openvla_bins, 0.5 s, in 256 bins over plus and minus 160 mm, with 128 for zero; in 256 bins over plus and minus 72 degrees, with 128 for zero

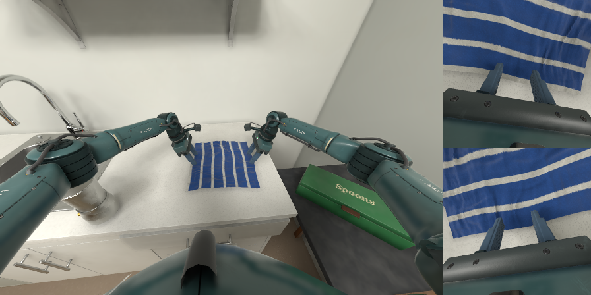R 136 42 687, -35 71 61, -4 -67 75, 50. L -126 47 678, 35 69 63, 5 66 -75, 50. Base. Head -6 41. Camera 1432, 0 -75 -66

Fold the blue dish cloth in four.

128 142 140 128 128 127 115 128 141 140 128 128 128 116 128 128 128 128 128
